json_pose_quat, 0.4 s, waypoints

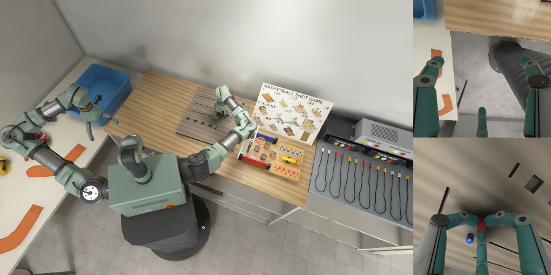R 511 -464 27, 0 0 -100, 56 83 0, 11, tips 0 -14 132, 12 7 132, -12 6 132. L 399 213 329, 0 0 -100, 0 -100 0, 142, tips 0 82 147, 71 -41 147, -71 -41 147. Base. Camera -309 -174 1277, 47 -11 -87, -23 -97 0
{"right": {"position": [0.511, -0.464, 0.027], "rotation": [0.000, -0.296, -0.955, -0.001], "gripper": 0.011, "thumb": [0.000, -0.014, 0.132], "index": [0.012, 0.007, 0.132], "middle": [-0.012, 0.006, 0.132]}, "left": {"position": [0.399, 0.213, 0.329], "rotation": [0.000, -1.000, 0.000, 0.001], "gripper": 0.142, "thumb": [0.000, 0.082, 0.147], "index": [0.071, -0.041, 0.147], "middle": [-0.071, -0.041, 0.147]}, "base": [0.000, 0.000, 0.000]}

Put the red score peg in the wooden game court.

{"right": {"position": [0.511, -0.464, 0.041], "gripper": 0.000, "thumb": [0.000, -0.011, 0.130], "index": [0.007, 0.005, 0.129], "middle": [-0.008, 0.004, 0.130]}}
